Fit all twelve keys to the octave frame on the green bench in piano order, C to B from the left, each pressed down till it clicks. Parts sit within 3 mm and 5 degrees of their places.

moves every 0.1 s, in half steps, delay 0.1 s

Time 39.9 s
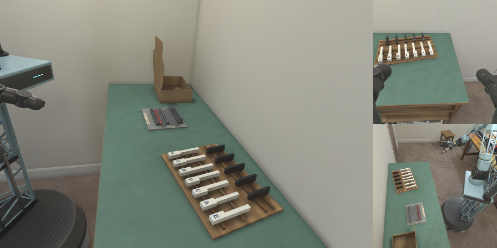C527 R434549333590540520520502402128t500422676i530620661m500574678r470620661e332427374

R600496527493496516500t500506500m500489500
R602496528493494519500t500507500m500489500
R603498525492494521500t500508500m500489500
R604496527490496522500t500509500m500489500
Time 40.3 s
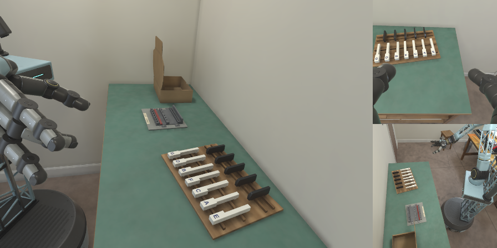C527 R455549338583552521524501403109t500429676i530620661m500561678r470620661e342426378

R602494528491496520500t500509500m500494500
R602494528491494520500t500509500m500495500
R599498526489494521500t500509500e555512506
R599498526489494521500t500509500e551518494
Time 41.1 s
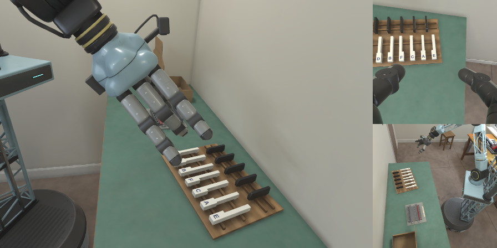C527 R499548349561577519534497406076t500444676i530619662m500543677r470619662e366432379

R601502526487494520500t500504500i500505496m500508501r500505496e584542502
R601506526488494522500t500503500i500504496m500504500r500504496e590550500
R600520527486494523500i500502498r500502498e598564498
R596536525484492524500e601576496
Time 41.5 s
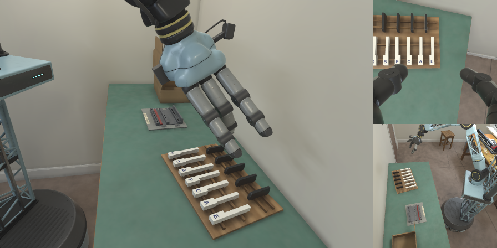C527 R521549355546587515540495408079t500447676i530624658m500550679r470624658e385441378

R584554521487494520500e599580500
R573570518491496513500
R554584515494498506500
R540594511498500501500
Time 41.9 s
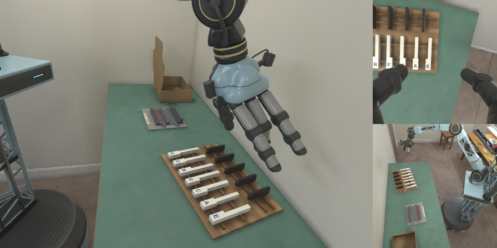C527 R539562359533594510545494411080t500447676i530624657m500550678r470624657e406458378

R525592506
R513584501
R504564502
R499544503
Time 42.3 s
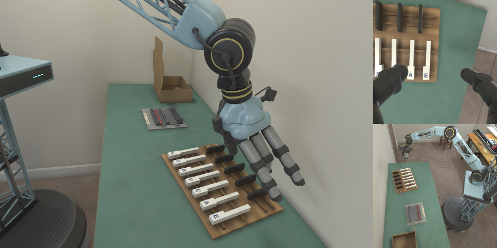C527 R544581360533594510545494411080t500447676i530624657m500550678r470624657e416470378

R498522501
hold
R499500498
hold
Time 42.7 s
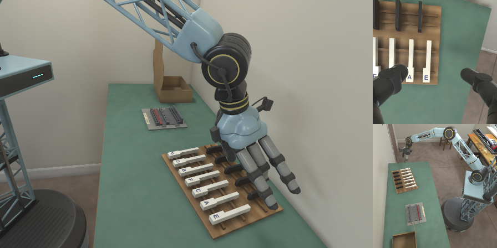C527 R544585361534594510545493411080t500447676i530624657m500550678r470624657e417472377

hold
hold
R501506502t500503500m500497500
R502514503t500506500m500493500
R502522503t500510500m500490500
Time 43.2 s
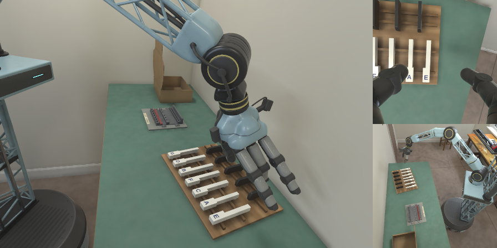C527 R544585361534594510545493411080t500447676i530624657m500550678r470624657e417472377

R502526503t500512500m500489500
R503532505t500512500m500488500
R503538505t500512500m500488500
R504544507t500512500m500488500
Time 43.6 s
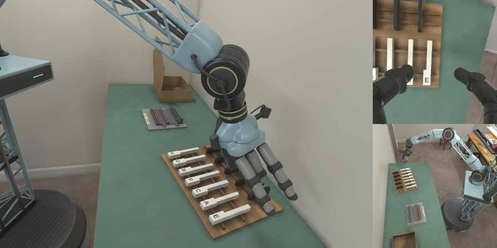C527 R544591362534594510545493411057t500458676i530624657m500538679r470624657e419475377

R504548507500502500500t500512500m500488500
R506552506t500511500m500494500
R504552507t500506500m500494500
R503550505t500502499m500497499e512530493
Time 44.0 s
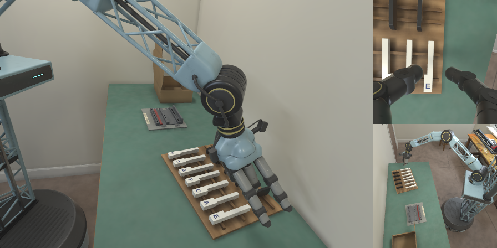C527 R545601363533594510544493410030t500471676i530624657m500525679r470624657e422481377

R502546503t500505498i500498502m500490497r500498502e509528492
R501544502t500502500i500500499m500499500r500501500e510524496
R501538502e508520497
R500530500i500501499
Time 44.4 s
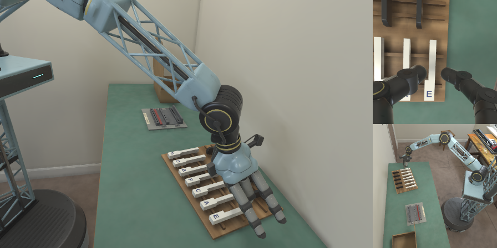C527 R546612364533594510544494410019t500476675i530623658m500518677r470624658e425487376

R497526499
R500520500
R501514502
R500508500
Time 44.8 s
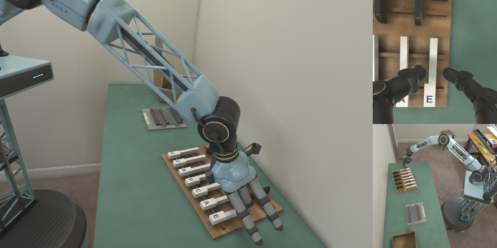C527 R546618364534594510544493410023t500476676i530625657m500522678r470624658e426490375

hold
hold
hold
R501514502
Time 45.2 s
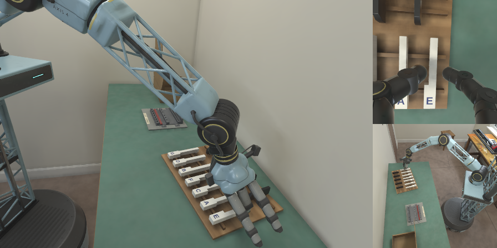C527 R546619364534594509544493410023t500476676i530624657m500522678r470624658e426491375

R501530502
R501538502
R500532500
R498518501
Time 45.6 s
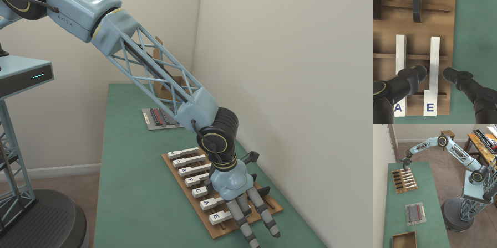C527 R546625364533594510544493410023t500476676i530624657m500522678r470624658e428494375

R500506500
hold
Rt500502500m500498500
Rt500506500m500494500
hold
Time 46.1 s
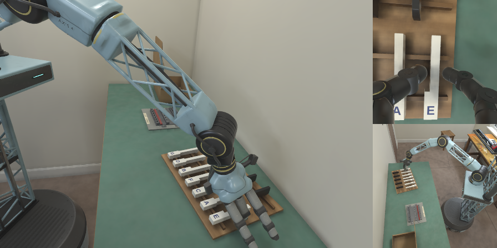C527 R546627364534594510544493410021t500476676i530624657m500521678r470624658e428496375

Rt500506500m500494500
Rt500506500m500494500
Rt500501500m500498500
Rt500507497i500498502m500489495r500499500
Rt500513493i500493506m500478489r500496503
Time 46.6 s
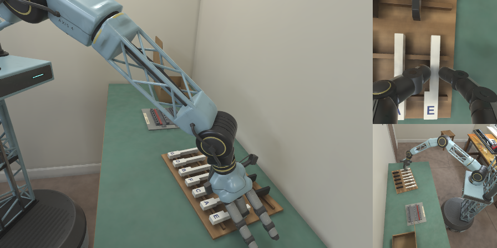C527 R546626364534594509544493410010t500482677i530624657m500516679r470624658e428496375

R500498500t500519491m500471485r500492506
R500484500i500492506r500493506
R500470500t500518492i500492506r500495504
R498464501i500492506r500497502
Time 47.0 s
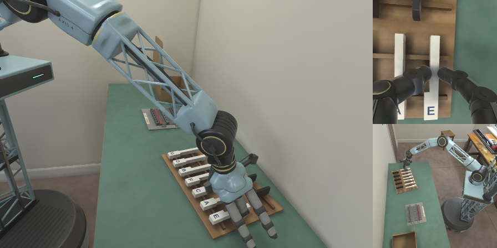C527 R546625364534594509544493410007t500483675i530618663m500514678r470612667e428495375

R498468501i500492505r500497502
R500480500i500492505
Ri500492505r500498501
Ri500492505r500497502
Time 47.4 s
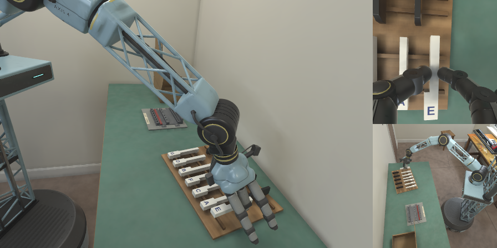C527 R546619364534594509544493410007t500483675i530608670m500514678r470609669e427491376

Ri500492504
R498496501r500497502
R497482507r500499501
R493468516i500496502
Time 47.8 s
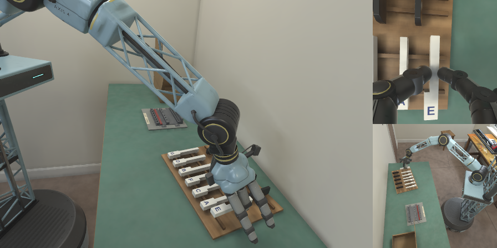C527 R546619364534594509544493410007t500483675i530598675m500514678r470606671e427491376

R483460541
R473464566498502501500i500497501r500502499
R465472588498504501500
R462480597e486436553
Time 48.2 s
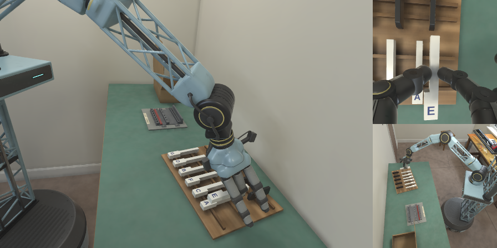C527 R542612372534594509543493410007t500483675i530595676m500514678r470607671e424481381

R458488599498502501500e487442555
R458492599498502501500
R460496603
R460498603500502500500
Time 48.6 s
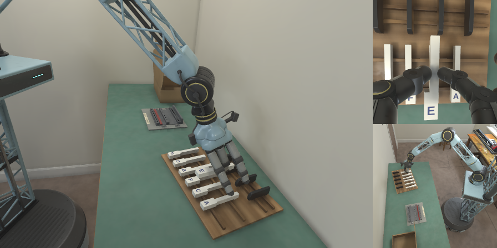C527 R534608393534594507541492409007t500483675i530594676m500514678r470607671e422468393

R458500599
R458500602498502501500
R459500601498502501500
R460500603498502501500
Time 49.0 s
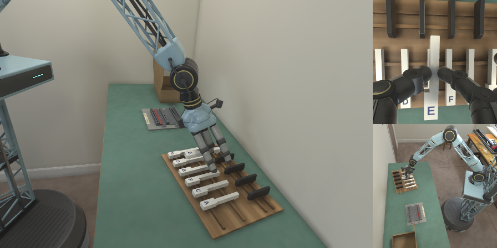C527 R525608415535594506540491409007t500483675i530594676m500514678r470607671e421459409

R459500601500502500500
R459500601500502500500
R458500599498502501500
R459500601498504501500
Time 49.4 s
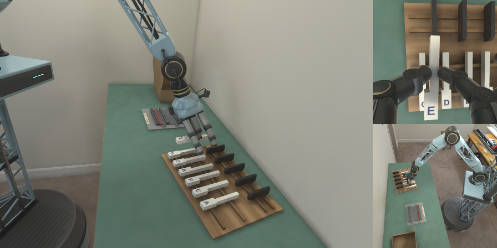C527 R516608437535593505538491408007t500483675i530594676m500514678r470607671e419453427

R459500601
R459500601498502501500
R459500601498502501500
R458500602498502501500
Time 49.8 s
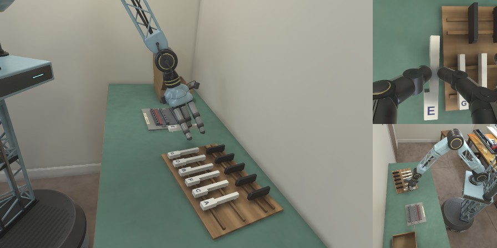C527 R508608459535594503536490407007t500483675i530594676m500514678r470607671e415450447

R457500600497504499500
R458500599
R459500604
R459502601500502500500
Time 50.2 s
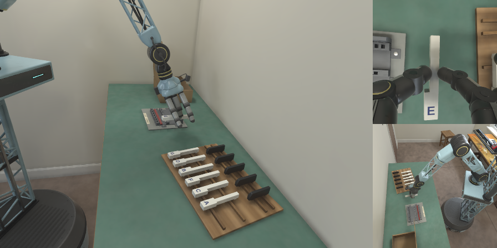C527 R499608481536593502534489407007t500483675i530594676m500514678r470607671e407449468

R458504599e459506582
R458506599498502501500e458510580
R458508599497502499500e456514584
R460512598499502498500
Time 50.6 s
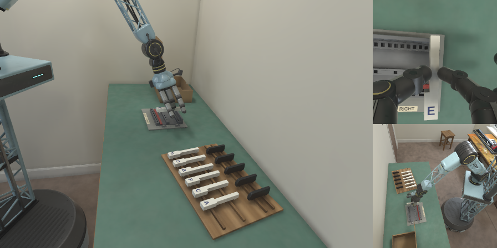C527 R490609502535594501533488406007t500483675i530594676m500514678r470607671e399450486

R464520589499502498500
R468528574497504499500
R478530552
R487528529
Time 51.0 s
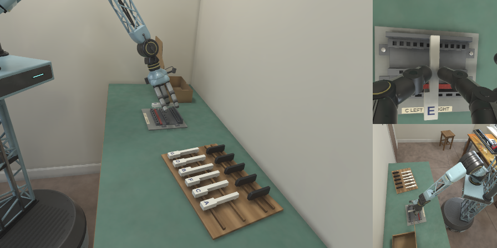C527 R483613521536593499530487406007t500483675i530594676m500514678r470607671e390455503

R496518509
hold
hold
hold
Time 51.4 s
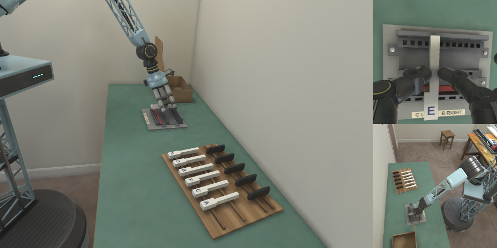C527 R481617526536593498530486406007t500483675i530594676m500514678r470607671e390459507

hold
hold
R500502496501502502500
R499504491
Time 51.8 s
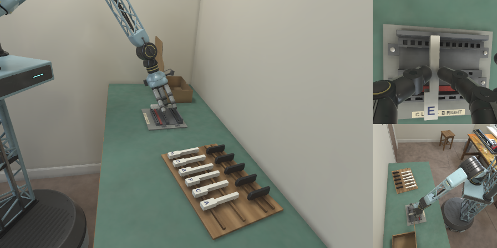C527 R481617525536593498530487406007t500483675i530594676m500514678r470607671e390459507

R500506493
R499508498
R498514501
R500518500
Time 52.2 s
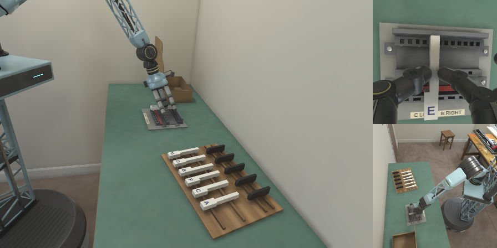C527 R481619524536593498529487405007t500483675i530594676m500514678r470607671e391459507

R503514501
R506508501
R503506501
R500508500
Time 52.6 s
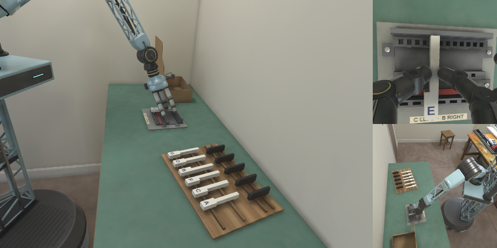C527 R482622525536593498529487405007t500483675i530594676m500514678r470607671e392462508

R500512500
R502514499
R502516499
R502518499
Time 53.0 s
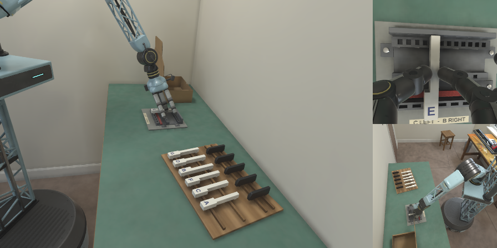C527 R482623525536593498529487405007t500484675i530594676m500514678r470607671e393463508

R500520500498500501500
R500520500
hold
hold
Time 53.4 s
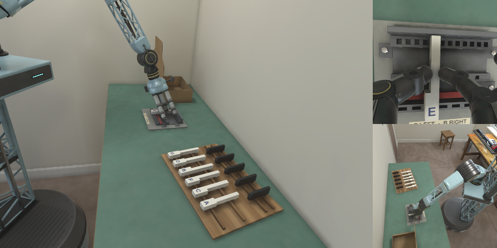C527 R482625525536593498529487405007t500485674i530594676m500515678r470607671e394464509

R502508499t500512495m500478490
R500500500t500504498m500492497r500501500
R500500500t500499500m500500501
R500496500m500501500
R499480498r500500501
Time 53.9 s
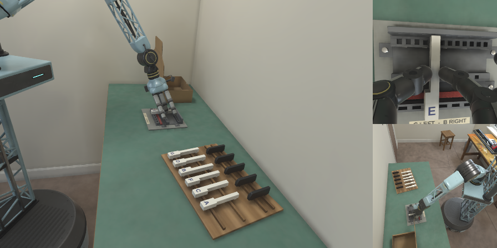C527 R482625525536593498529486405009t500483675i530594676m500516678r470606671e393464509

R501462494t500500499m500501499r500498502
R508448476501498497500t500497500i500504498m500504500r500501499
R518442453501496494500t500497501i500515492m500502500r500511492
R526454425503496493500t500494501i500517491m500504500r500513490
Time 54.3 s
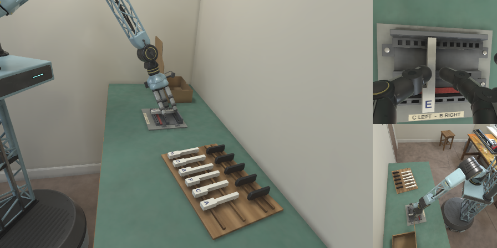C527 R482618523536593498530486406011t500483674i530595676m500517678r470605672e391459506

R533468406502496492500t500495501i500521487m500503500r500515489
R538484398500496493500t500496501i500517488r500510492
R538492398501496494500i500512491r500507494
R537496397501498494500i500507494r500504497
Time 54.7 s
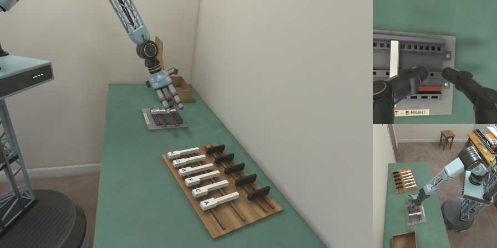C527 R489610504541591500532486406020t500477675i530617663m500521678r470621660e395451492

R537498397503498493500
R536498400503496493500i500502498
R537500397503496493500
R537500397502496492500
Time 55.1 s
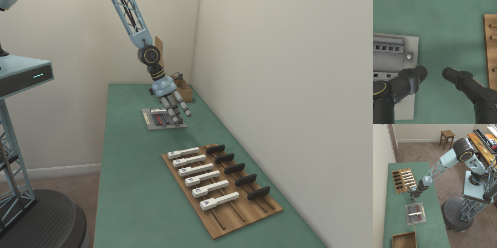C527 R497610483545589503534485407021t500477676i530624657m500521678r470624657e405449474

R537500401502496492500e532502412
R536500402503496493500e528504416
R535500401503496493500e526506413
R535500401502496492500e524506410
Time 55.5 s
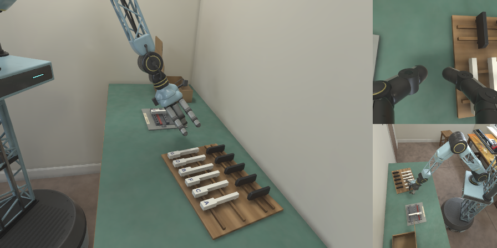C527 R505610461550586505536485408021t500477676i530624657m500521678r470625657e412449455

R538500398502496492500e521510414
R536498400503494493500e519512417
R535500401503496493500e516514417
R535500401503496493500e513516412
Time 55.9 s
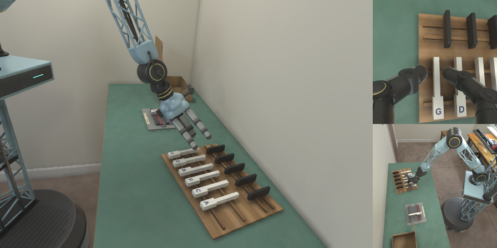C527 R513610440554584508539484409021t500477676i530624657m500521678r470625657e417451437

R535500401503496493500e511518415
R535500401502496492500e508522415
R536502400502496492500e506526404
R537508397503498493500e505532398
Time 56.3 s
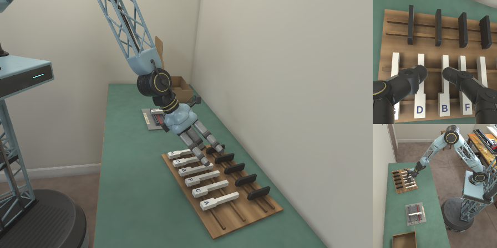C527 R520610419558581511541484410021t500477676i530624657m500521678r470625657e419455418

R537512397503498493500e504538396
R533522406502496492500e505544410
R529530418504494491500e510550430
R521534442503496493500
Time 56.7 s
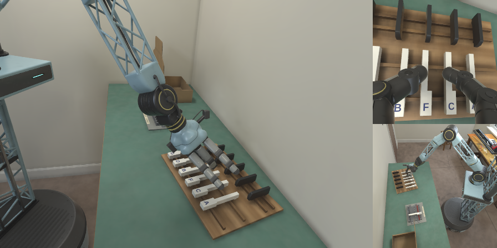C527 R528613397561578514542483411021t500477676i530624657m500522678r470625657e420463396

R512534467
R504526488501500497500
hold
R500502500
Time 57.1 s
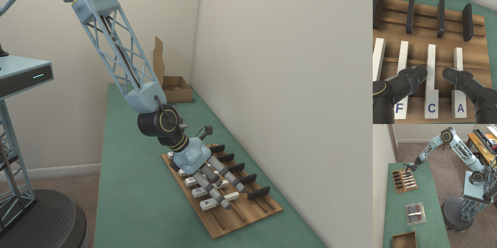C527 R531620389563576517544483412021t500477676i530624657m500522678r470625657e423471389

hold
hold
R498510501
R498522501
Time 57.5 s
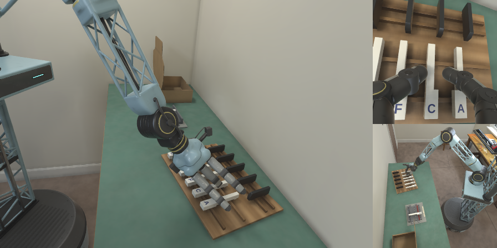C527 R531620388564575517543483412021t500477676i530624657m500522678r470625657e423472390

R498532501
R500534500
R499524498
R500510500
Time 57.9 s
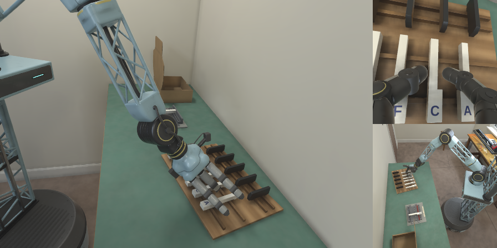C527 R531626389564575517543483412021t500477676i530624657m500522678r470625657e426476390

hold
hold
Rt500504500m500496500
Rt500505500m500495500
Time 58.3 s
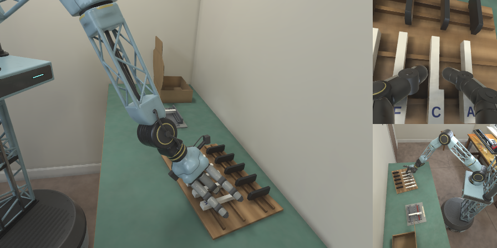C527 R531627389564575517543483412021t500477676i530624657m500521678r470625657e426477390

Rm500495500
Rt500505500m500495500
Rt500505500m500495500
Rt500501500m500498500
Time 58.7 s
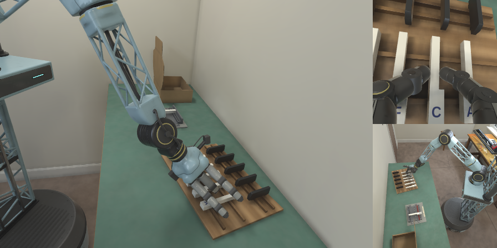C527 R531627389564575517543483412012t500481676i530624657m500517678r470625657e426477391

Rt500507497i500497503m500488495r500497503
Rt500514494i500493506m500477489r500493506
Rt500518491m500471485r500493506
Ri500492506m500473486r500492506
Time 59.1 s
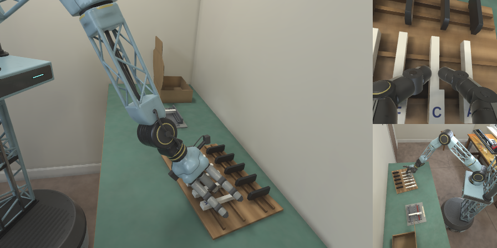C527 R531627389564575517543483412009t500483676i530622659m500515678r470622659e426476391

R500490500t500518492i500492506m500472486r500492506
R500474500i500492506r500492506
R499464498i500492505r500492505
R499464498i500492505r500492505
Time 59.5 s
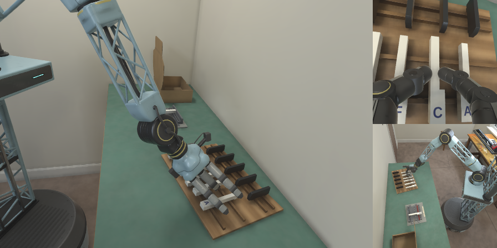C527 R531624389564575517543483412008t500484675i530611667m500515678r470612668e425475390

R499478498i500492505r500493504
R501490502i500492505r500492504
Ri500492505
R500500500i500494503r500494503
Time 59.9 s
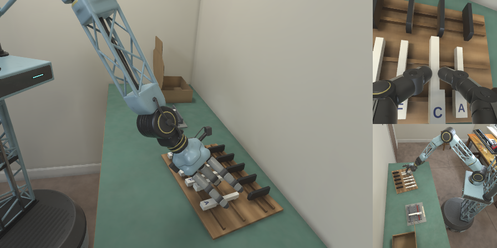C527 R531620389564575516543483412008t500484675i530602673m500515678r470602673e423471389

Rr500494503
R498490504
R495474510i500498500e490478511
R489464531e489464531
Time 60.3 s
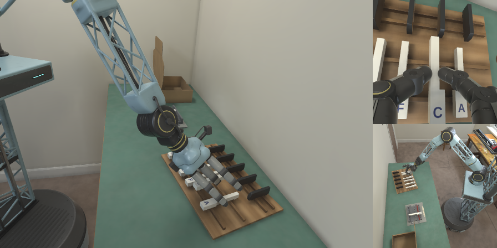C527 R531618389564575517543483412008t500484675i530597676m500515678r470596676e422471389

R478464559498502501500
R471472582498504501500
R465480595
R463490599500502500500
